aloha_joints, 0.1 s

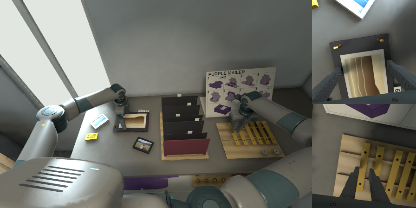R joints 84 79 -100 92 88 -73 16, 508 -617 55, 1 0 -100, -5 -100 0, 26. L joints 83 9 -101 63 89 -76 -45, 716 29 29, 0 1 -100, 99 -16 0, 123. Torso joints 733. Base. Camera 19 -142 907, 67 -3 -74, -12 -99 -6
[1.449, 0.161, -1.759, 1.099, 1.545, -1.333, -0.777, 0.96, 1.469, 1.387, -1.754, 1.609, 1.532, -1.276, 0.284, 0.21, 0.733, 0.000, 0.000, 0.000]

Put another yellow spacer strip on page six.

[1.448, 0.160, -1.759, 1.098, 1.545, -1.333, -0.777, 0.96, 1.442, 1.370, -1.763, 1.596, 1.528, -1.251, 0.299, 0.21, 0.733, 0.000, 0.000, 0.000]
